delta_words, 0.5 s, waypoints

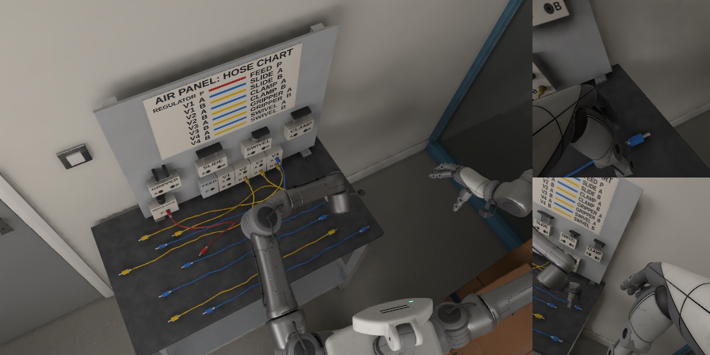R 579 1202 654, -27 96 12, -42 -23 88, 104, tips 9 -10 133, 25 112 135, 6 113 135, -11 113 131. L 318 1567 835, 30 94 13, 42 -1 -91, 13, tips 16 -30 122, 18 -71 124, 7 -47 80, -11 -44 71. Base. Camera 1598, 2 87 50, 100 -2 0

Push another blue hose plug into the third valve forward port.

R right 0i500500500m500500500r500500500 L right 11 down 20 away 4 tipaway 0 open 1t501500500i500500500m500500500r500500500
